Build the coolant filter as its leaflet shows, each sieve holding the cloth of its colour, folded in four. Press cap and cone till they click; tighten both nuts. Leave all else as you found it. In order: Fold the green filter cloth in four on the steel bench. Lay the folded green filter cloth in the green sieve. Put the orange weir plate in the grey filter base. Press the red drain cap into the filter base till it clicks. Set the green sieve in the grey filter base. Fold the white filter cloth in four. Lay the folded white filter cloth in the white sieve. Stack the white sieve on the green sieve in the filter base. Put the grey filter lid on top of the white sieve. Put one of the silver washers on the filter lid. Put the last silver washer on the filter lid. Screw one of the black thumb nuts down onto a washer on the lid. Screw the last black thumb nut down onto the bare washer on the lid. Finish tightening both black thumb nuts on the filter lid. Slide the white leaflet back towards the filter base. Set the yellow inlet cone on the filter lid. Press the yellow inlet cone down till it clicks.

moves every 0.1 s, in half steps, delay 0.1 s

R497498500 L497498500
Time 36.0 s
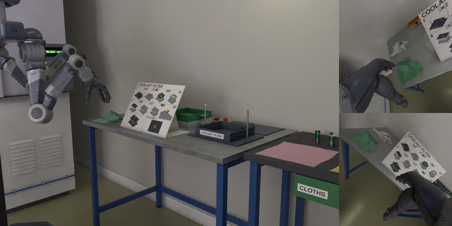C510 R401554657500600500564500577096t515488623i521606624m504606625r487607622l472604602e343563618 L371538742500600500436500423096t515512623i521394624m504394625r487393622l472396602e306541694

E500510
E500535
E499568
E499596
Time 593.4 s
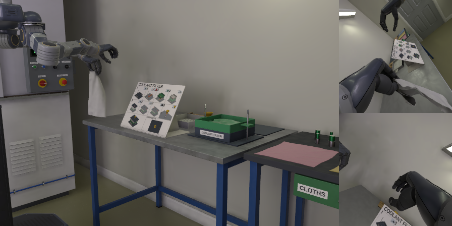C510 R412499722538571560538429560025t515526624i521567625m504567625r487567622l473569609e365493600 L376523775536593498423531557000t515463623i517449625m503453625r487453622l473451610e265470810

hold
hold
hold
hold
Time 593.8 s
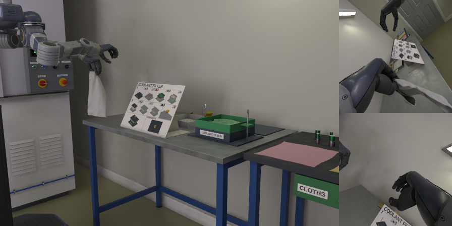C510 R412499722538571560538429560025t515526624i521567625m504567625r487567622l473569609e365493600 L376523775536593498423531557000t515463623i517449625m503453625r487453622l473451610e265470810

hold
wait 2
B503497500
B510491500
R501500498 B518483500
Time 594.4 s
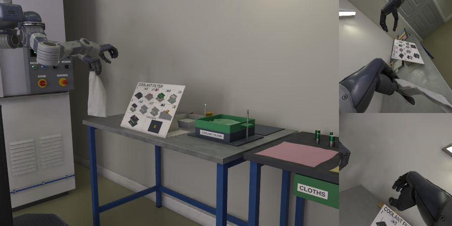C510 R412499722538571560537429560025t515526624i521567625m504567625r487567622l473569609e365493600 L377523775536593498424531557000t515463623i517449625m503453625r487453622l473451610e266470810

B526476500
B532469500
B538464500
B543459500
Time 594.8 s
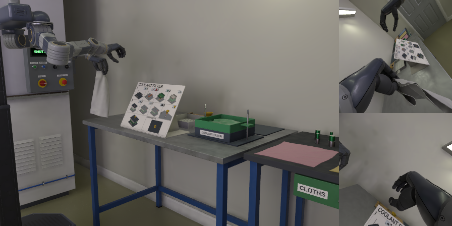C510 R426499722538571560537429560025t515526624i521567625m504567625r487567622l473569609e380493600 L391523775536593497424531557000t515463623i517449625m503453625r487453622l473451610e281470810

B546457500
B546456500
B546456500
B546456500
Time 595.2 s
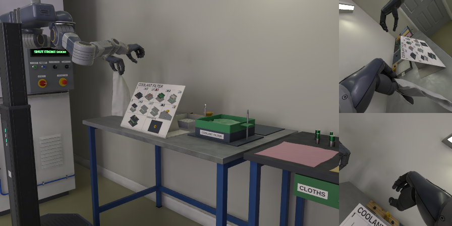C510 R458499721538571560538429560025t515526624i521567625m504567625r487567622l473569609e414493599 L423523774535593497423531557000t515463623i517449625m503453625r487453622l473451610e315470809

B544459500
B539463500
B533468500
R490496500500500500500 B527474500
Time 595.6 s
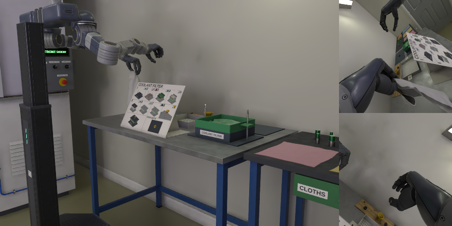C510 R481500721538571560538429560025t515526624i521567625m504567625r487567622l473569609e433493599 L446523774535594498423530557000t515463623i517449625m503453625r487453622l473451610e334470809

B520481500
B512488500
B506495500
B509497500
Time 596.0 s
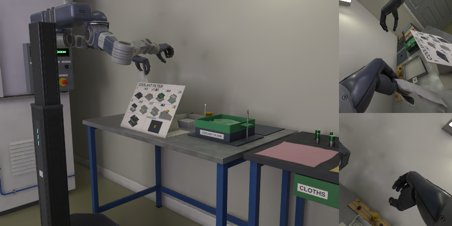C510 R494500720538571560538429560025t515526624i521567625m504567625r487567622l473569609e446493598 L459523773535594498423530557000t515463623i517449625m503453625r487453622l473451610e346470809

B520493500
B532488500
B538486500
B538486500
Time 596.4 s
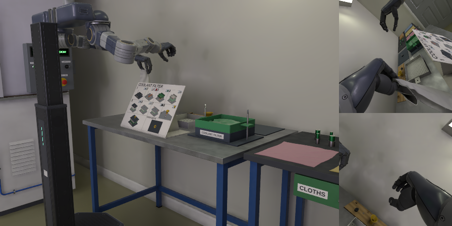C510 R499498723539570560537429560025t515526624i521567625m504567625r487567622l473569609e454493602 L464522776536593498424531557000t515463623i517449625m503453625r487453622l473451610e355470812

B531488500
B518493500
hold
hold
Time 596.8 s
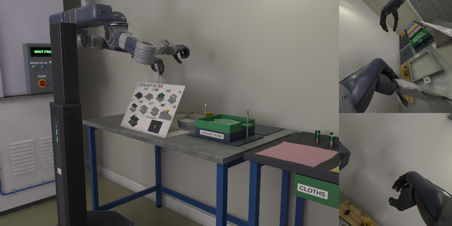C510 R517501730537571560538430560025t515526624i521567625m504567625r487567622l473569609e467492606 L482524783535594497423530556000t515463623i517449625m503453625r487453622l473451610e367470817

hold
hold
hold
hold
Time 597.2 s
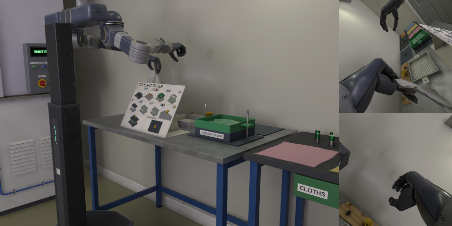C510 R512498728538570560537429560025t515526624i521567625m504567625r487567622l473569609e467493607 L477522781536593498424531557000t515463623i517449625m503453625r487453622l473451610e367470817

hold
hold
hold
hold
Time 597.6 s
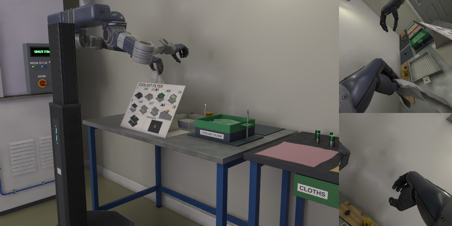C510 R515500729538571560538429560025t515526624i521567625m504567625r487567622l473569609e467493607 L480523782535594497423530557000t515463623i517449625m503453625r487453622l473451610e368470817

hold
hold
hold
hold
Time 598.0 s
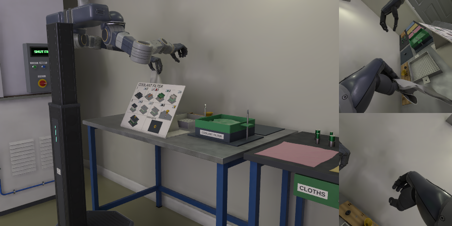C510 R514499729538571560538429560025t515526624i521567625m504567625r487567622l473569609e467493607 L479523782536593498423531557000t515463623i517449625m503453625r487453622l473451610e368470817

hold
hold
hold
hold
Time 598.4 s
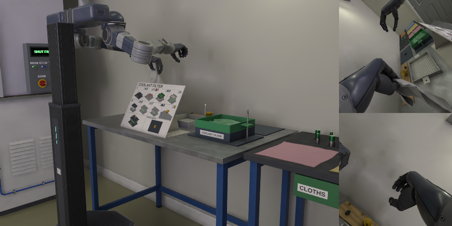C510 R514499729538571560538429560025t515526624i521567625m504567625r487567622l473569609e467493607 L479523782536593498423531557000t515463623i517449625m503453625r487453622l473451610e368470817

hold
hold
hold
hold
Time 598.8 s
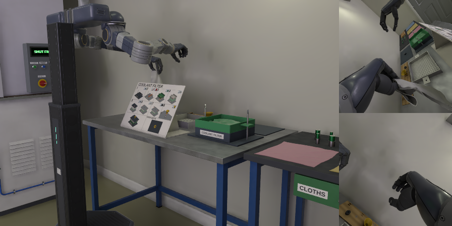C510 R514499729538571560538429560025t515526624i521567625m504567625r487567622l473569609e467493607 L479523782536593498423531557000t515463623i517449625m503453625r487453622l473451610e368470817

hold
hold
hold
hold
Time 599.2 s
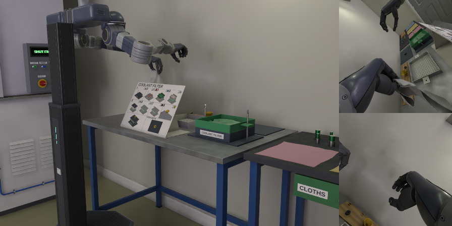C510 R514499729538571560538429560025t515526624i521567625m504567625r487567622l473569609e467493607 L479523782536593498423531557000t515463623i517449625m503453625r487453622l473451610e368470817

hold
hold
hold
hold
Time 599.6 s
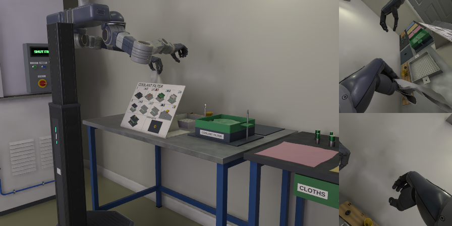C510 R514499729538571560538429560025t515526624i521567625m504567625r487567622l473569609e467493607 L479523782536593498423531557000t515463623i517449625m503453625r487453622l473451610e368470817

hold
hold
hold
hold
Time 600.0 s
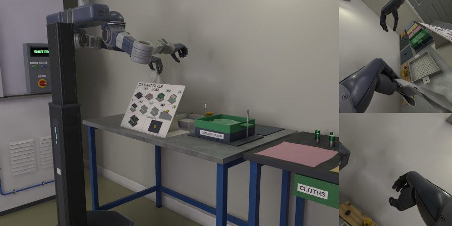C510 R514499729538571560538429560025t515526624i521567625m504567625r487567622l473569609e467493607 L479523782536593498423531557000t515463623i517449625m503453625r487453622l473451610e368470817

hold
hold
hold
hold
